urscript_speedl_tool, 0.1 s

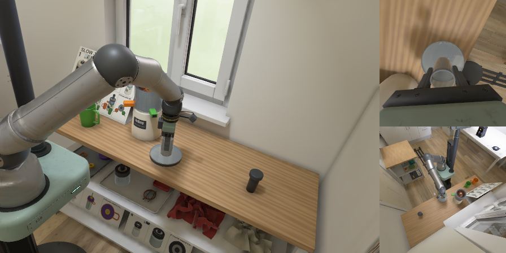R 0 648 850, 0 100 0, -4 0 -100, 49. Camera 749, 8 54 84, 99 -14 0

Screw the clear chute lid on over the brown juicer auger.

speedl(in_tool([-0.020, -0.017, -0.225, 0.00, 0.01, -0.55]), a=5)
rq_move(163)
